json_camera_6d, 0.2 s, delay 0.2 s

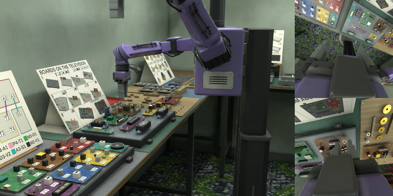R -121 -13 1830, -1 98 21, 33 -20 92, 27. L -106 -294 1309, -1 98 21, 13 -21 97, 94. Base. Camera 1275, 1 -98 -21
{"right": {"position": [-0.121, -0.013, 1.830], "rotation": [-0.944, -0.075, 0.321, 0.330, -0.198, 0.923], "gripper": 0.027}, "left": {"position": [-0.106, -0.294, 1.309], "rotation": [-0.992, -0.031, 0.122, 0.126, -0.207, 0.970], "gripper": 0.094}, "base": [0.000, 0.000, 0.000]}

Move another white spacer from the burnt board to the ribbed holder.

{"right": {"position": [-0.120, 0.011, 1.836], "rotation": [-0.944, -0.075, 0.321, 0.330, -0.198, 0.923], "gripper": 0.027}, "left": {"position": [-0.106, -0.294, 1.309], "rotation": [-0.992, -0.031, 0.122, 0.126, -0.208, 0.970], "gripper": 0.094}, "base": [0.000, 0.000, 0.000]}
